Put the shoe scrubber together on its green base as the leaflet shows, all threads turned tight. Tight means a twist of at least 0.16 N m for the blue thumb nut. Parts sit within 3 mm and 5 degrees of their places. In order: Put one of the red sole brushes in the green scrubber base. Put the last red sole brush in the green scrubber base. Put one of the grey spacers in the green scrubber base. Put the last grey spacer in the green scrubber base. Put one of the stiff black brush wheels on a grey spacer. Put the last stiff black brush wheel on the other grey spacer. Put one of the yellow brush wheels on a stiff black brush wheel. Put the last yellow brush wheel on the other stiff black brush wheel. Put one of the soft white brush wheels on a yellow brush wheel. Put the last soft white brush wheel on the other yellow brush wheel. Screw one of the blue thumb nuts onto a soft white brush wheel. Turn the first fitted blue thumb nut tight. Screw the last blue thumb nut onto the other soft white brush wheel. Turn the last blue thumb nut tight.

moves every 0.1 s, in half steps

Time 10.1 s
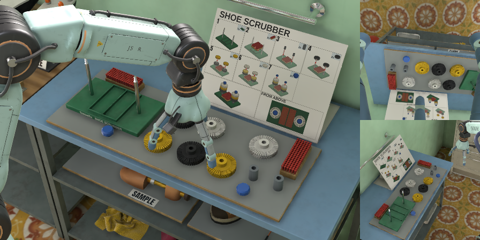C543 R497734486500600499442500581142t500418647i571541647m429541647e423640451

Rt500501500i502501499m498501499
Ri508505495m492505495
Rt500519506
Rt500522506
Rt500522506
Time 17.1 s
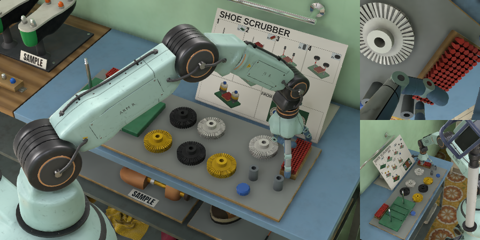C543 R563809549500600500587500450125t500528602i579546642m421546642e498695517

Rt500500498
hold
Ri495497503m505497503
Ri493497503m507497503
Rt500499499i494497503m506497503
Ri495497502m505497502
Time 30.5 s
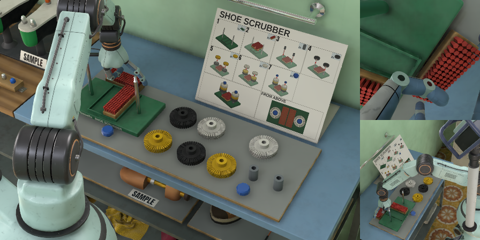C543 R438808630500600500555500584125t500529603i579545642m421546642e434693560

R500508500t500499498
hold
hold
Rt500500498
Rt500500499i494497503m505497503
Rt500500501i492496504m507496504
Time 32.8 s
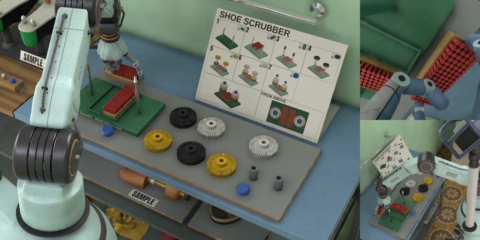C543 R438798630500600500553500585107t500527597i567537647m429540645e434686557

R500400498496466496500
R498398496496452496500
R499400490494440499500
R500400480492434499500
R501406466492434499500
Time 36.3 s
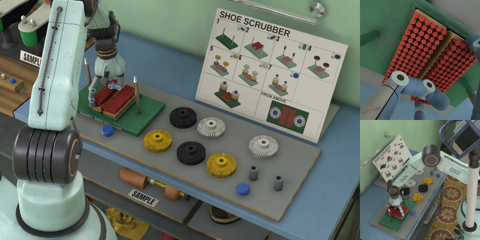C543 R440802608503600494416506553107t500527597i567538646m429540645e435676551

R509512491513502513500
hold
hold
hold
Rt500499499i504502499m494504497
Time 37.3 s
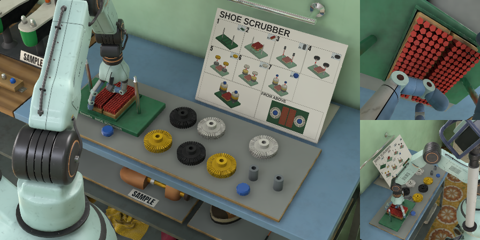C543 R441804607498600500416498554122t500526596i577544643m419547640e438674549

Rt500501500i500501500m502499502
Rt500501501i502501499
Rt500502503
Rt500502505
Rt500501505i502501500
hold
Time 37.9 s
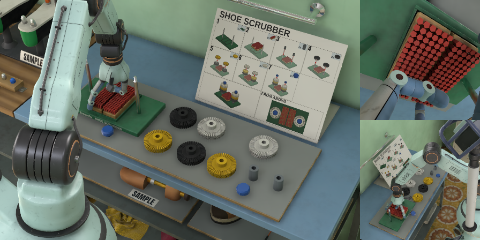C543 R441804607498600500416498554124t500528601i578545642m421546642e438674549

R500498500
R500486500
R500472500t500500498
R500456500t500499499
R498448498
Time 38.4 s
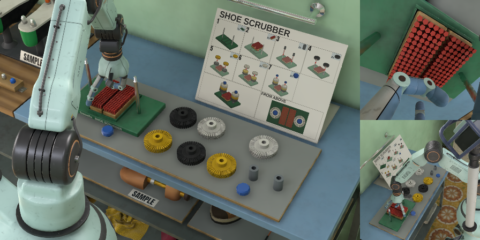C543 R441798607498600500416498554124t500528601i579546642m421546642e437671547

R498456500t500499499
R500470500t500500498
R502484500t500500497
Rt500500499
R500500500t500500501
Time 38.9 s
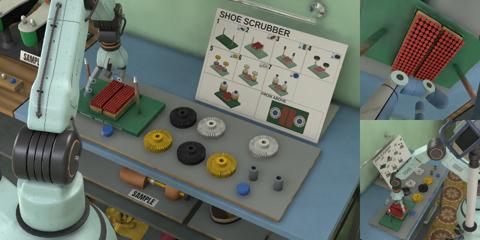C543 R441791607498600500416498554124t500527599i579546642m421546642e437667544

Rt500501503
R500498500t500490519i487492504m514492505
R500486500t500456542i481489504m519489505
R500470500t500441542m517490504
R500442500i488493501m513493501
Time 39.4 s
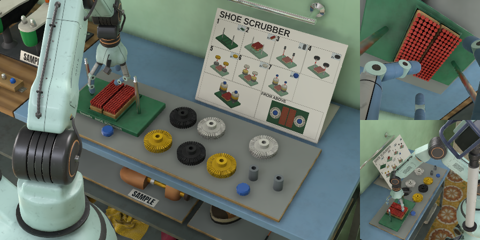C543 R441787607498600500416498554085t500493638i563536647m437536647e437665542

R500418500i489494500m511494500
R500402500i489494500m510494500
R502398496i490494500m510494500
R515404487498498500500i490494500m510494500
R532422475i489494500m510494500
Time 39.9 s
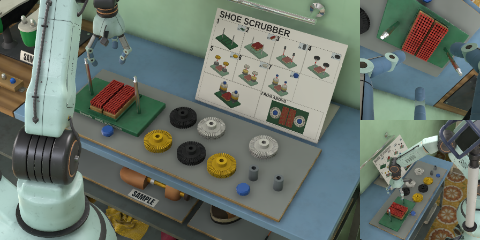C543 R443760605498600500416498554077t500468647i546527647m454527647e435654530

R555448459500500500500i489494500m510494500
R573472443i490494500m510494500
R583494437i490494500m510494500
R585510436i490494500m510494500
R587520436t500503499i497498499m503498499
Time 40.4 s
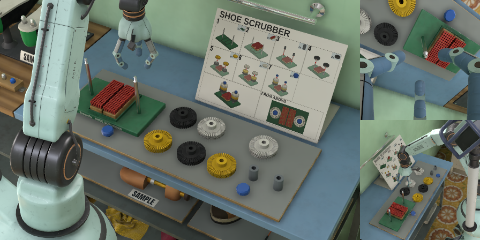C543 R462755591497600500416498554056t500467647i533519647m467519647e441647518

R585526436500500498500t500508498i492495498m508495498
R585530436t500502500i497499500m503499500
R583532437498498496500t500504499i492496499m508496499
R585534436t500495501i500500501m500500501
R583532439500500498500
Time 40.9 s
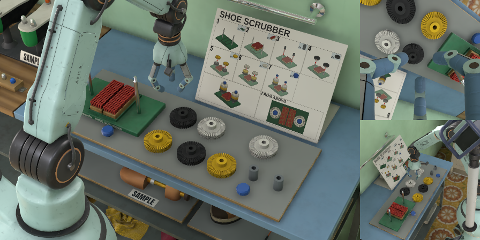C543 R488764571498600500415499553044t500471646i526515646m474515646e450647514

R583532439
R581534439500500498500
R583534437
R583532437
R585532436
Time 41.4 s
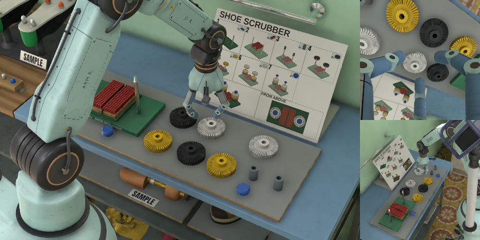C543 R511774554498600500415498553048t500468646i528516646m472516646e461651511

R583534439500498496500
R583538439
R579540441
R577548443
R572558446
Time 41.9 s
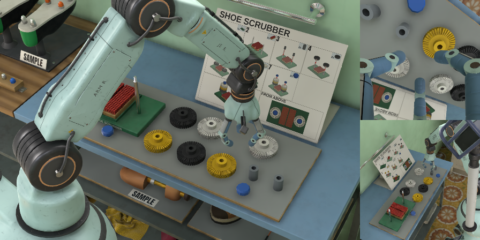C543 R533786537499600501415499552048t500468646i528516646m472516646e476659509

R558568457
R544572470
R525556484
R509538493
R500518498
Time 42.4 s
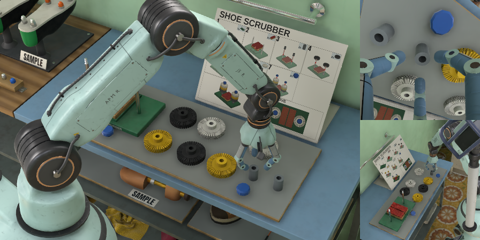C543 R541800531499600500415499552048t500468646i528516646m472516646e488671509

hold
hold
hold
R498512500t500505500i496498500m504498500
R496524502
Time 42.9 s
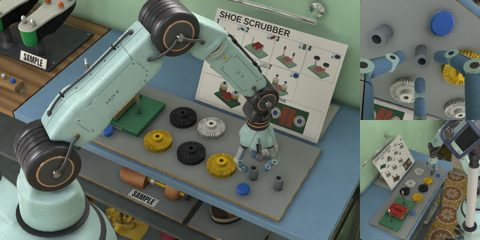C543 R541802531500600500415499552044t500470646i526515646m474515646e488672509

R496530502t500505500i496498500m504498500
R498526502t500505500i496498500m504498500
R498520500t500505500i496498500m504498500
R498512500t500505500i496498500m504498500
Rt500505500i496498500m504498500
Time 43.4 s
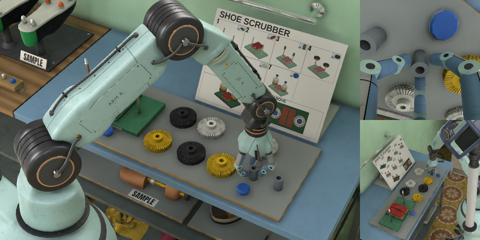C543 R540808532500600500415499552031t500478646i520512646m479512646e491675510

Rt500505500i496498500m504498500
Rt500505500i496497500m504497500
Rt500505500i496497500m504497500
Rt500499500i498499500m504497500
Rt500503498i496498498m504498498
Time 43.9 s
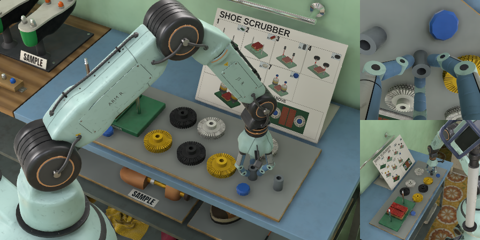C543 R540808532500600500415499552023t500481647i518510647m483510647e491675510

R500498500t500506497i492495496m507496496
R500488500t500510496i489494494m510495494
R496474502
R485450511
R472432523i490493495
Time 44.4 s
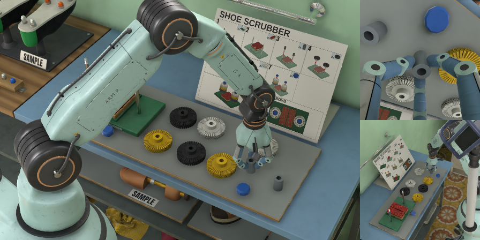C543 R538800533500600501415500552021t500483646i517510646m484509646e487671510

R455424536
R442430545
R434436552
R430444554
R427446559
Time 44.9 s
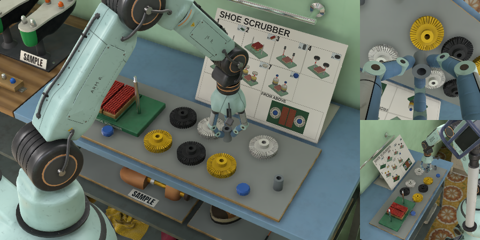C543 R523783545500600500415500552021t500483646i517510646m484509646e471657511

R427450559
R427454559
R425456559
R425456559
R425454559
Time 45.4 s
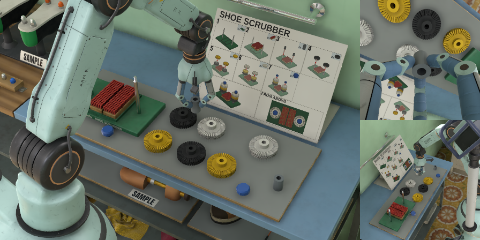C543 R500768563501600500415501552021t500483646i517510646m484509646e457649512

R427454561
R427456559
R425454559500500502500
R427454559
R425456561
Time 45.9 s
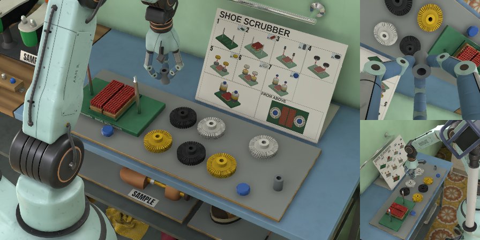C543 R479755580501600500415501553021t500483646i517510646m484509646e446646513

R423462563500500502500
R423470563
R425482561
R436508550
R453528536
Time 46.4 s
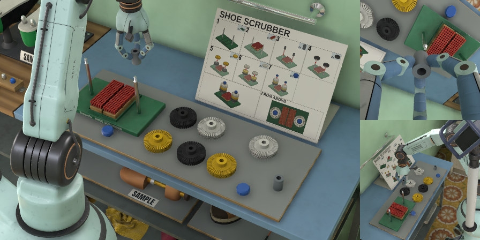C543 R460752595501600500415501553021t500483646i517510646m484509646e440647519

R476534522
R491530509i489493494m509496496
R498518502
hold
hold
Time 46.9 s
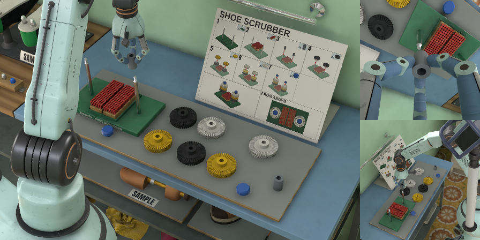C543 R458757597500600500415500553020t500483646i517510646m484509646e440650523

R504518498
R506536499
R504540500
R500534500
R500532500
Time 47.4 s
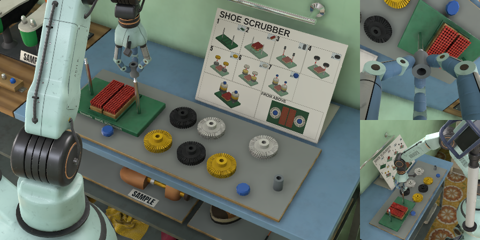C543 R458766597500600500415500553020t500483646i517510646m484509646e441652527

R500536500
R500538500
R500536500
R500522500
hold
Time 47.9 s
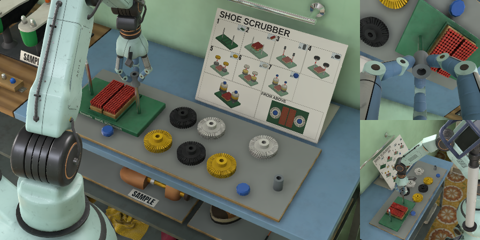C543 R458774597500600500415500552020t500483646i517510646m484509646e442656531

hold
hold
R502502500507500511500
R504508498514500521500
R504520498509500515500
R502532500505500508500
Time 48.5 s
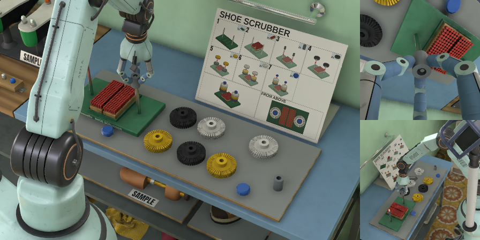C543 R459776597490599506415489552020t500483646i517510646m484509646e445656530

R500544500509500515500
R504554498516500525500
R508558497519500530500
R506558497519500530500
R506556497518500527500
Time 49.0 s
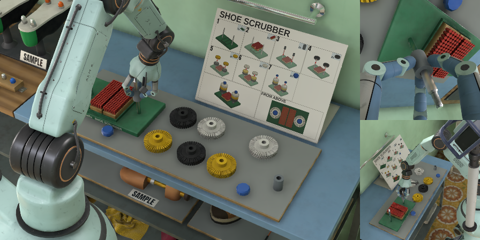C543 R459790597469593519421464549021t500484645i517511647m484510646e455664534

R504554498516500525500
R504548500512500517500
R502538502t500505498i488490493m510495495
R500528502
R500520500502502502500
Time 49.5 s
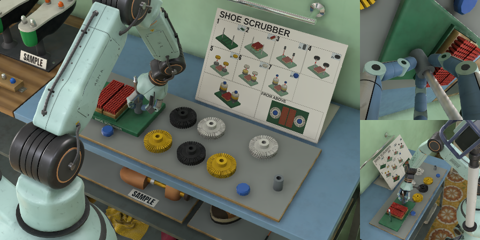C543 R459802596458587526426451546021t500486644i519511647m484511646e463673538

R500510500
Rt501503499i486491492
hold
hold
Rt500502500i493495497m505497498
R500498502t500501500i500500501m500501500
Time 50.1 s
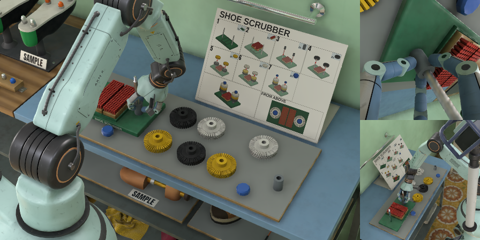C543 R459803596458587527426450546022t500485645i519512647m484511646e463674539

R500486502t500498500i502501500m498501500
R498470500t500496500i503502500m496502500
R498444500498498498500t500488501i508504499m491505500
R498420500495498494500t500484501i509505499m490505500
R498414500491500485500t500488501i506503499m492503500
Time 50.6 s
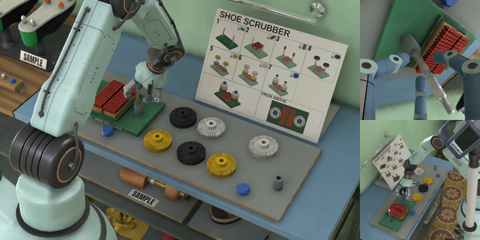C543 R459789596461589524424454547044t500471646i527516647m475516647e459666534

R494416501484500475500
R494420503479500472500
R496422502479500470500
R502426498481500470500
R509432491481500471500t500499501
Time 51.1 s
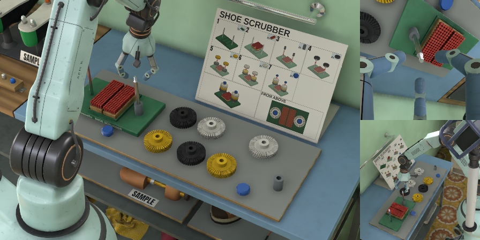C543 R460767596487599508416485552049t500468646i528517647m472516647e446653525

R532450475484500475500
R555472459486500479500
R572498446491500489500
R581514439498502496500
R585524434500504498500
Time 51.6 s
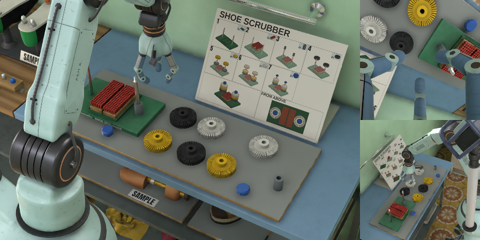C543 R478764582500600501416499553049t500467647i528517647m472516647e447649519

R581526437500504498500
R583528437498506498500
R583528437498508500500
R583528437500508500500
R585528436500508498500
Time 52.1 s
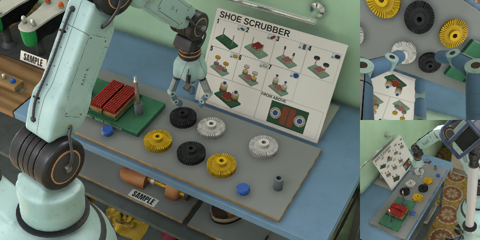C543 R501772564499600500419499559049t500467647i528517647m472516647e457650515

R583528437500510498500
R583528437500510498500
R583526437498508498500
R583526435498508498500
R583526437500510498500
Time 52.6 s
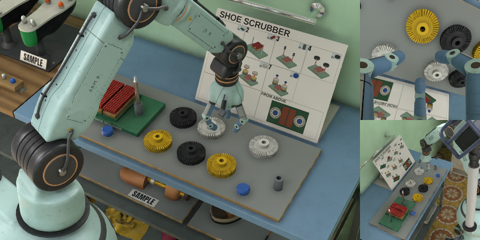C543 R522779548499600500424500565049t500467647i528517647m472516647e470656511

R583528437500510498500
R585528436500508498500
R583528437500508500500
R581534437498508500500
R577540441498506498500
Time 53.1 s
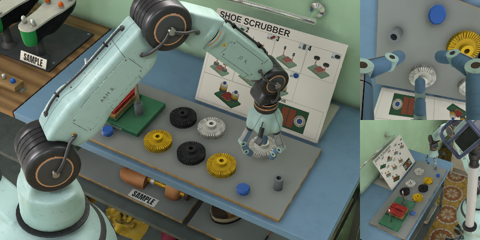C543 R547788529499600500430499571049t500467647i528517647m472516647e485666506

R566550450500504498500
R551556461500504498500
R532548477
R513534491
R502516498
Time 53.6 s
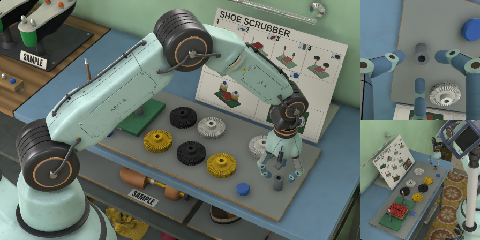C543 R557800521499600500431500573049t500467647i528517647m472516647e495677503

R500504500
hold
hold
R496512502t500506500i496497500m504497500
R494526501
R496530500t500506500i496497500m504497500
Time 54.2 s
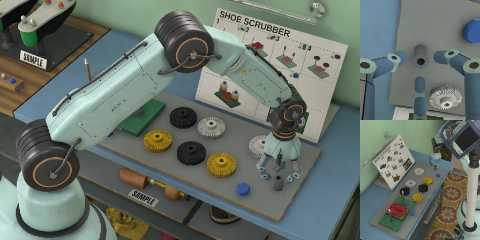C543 R556802522500600500431500573045t500470647i527516647m474515647e496679504

R500526500t500506500i496498500m504498500
R500520500t500506500i496498500m504498500
R500514500t500506500i496498500m504498500
Rt500506500i496498500m504498500
Rt500506500i496498500m504498500
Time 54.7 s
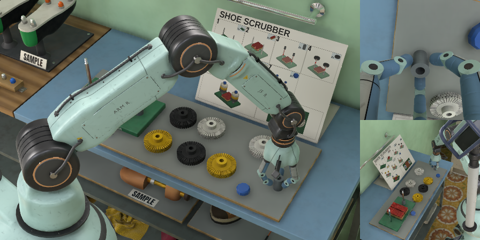C543 R556808522500600500431500573029t500480647i521512647m480512647e498682504

Rt500506500i496498500m504498500
Rt500506500i496497500m504497500
Rt500502499i498499499m502499499
Rt500505497i494497497m506496497
R500498500t500508495i490495495m510494494
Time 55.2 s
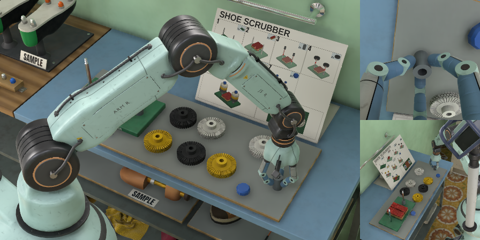C543 R556808522500600500431500573022t500484647i518511647m482511647e498682504

R498488502t500510495i489494494m512493494
R494474505t500509496i490494495
R481452514t500508496
R466434523
R447432537
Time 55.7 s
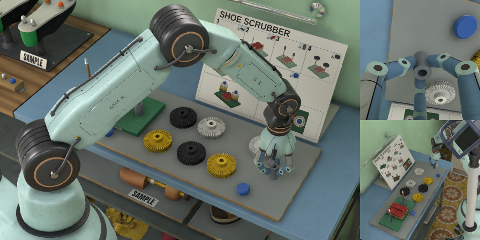C543 R552798525500600500431500573020t500485646i517510646m482510646e492673505

R434440548
R424450555500502502500
R421458557500504502500
R419462557500504502500
R419466557500504502500
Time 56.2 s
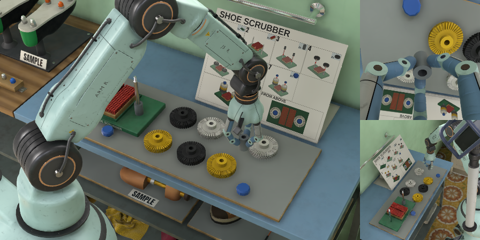C543 R532784539500600500433500574020t500485646i517510646m482510646e476660509

R419470559500506502500
R417470561500506502500
R417470559500506502500
R419472559502506502500
R419470559502506500500
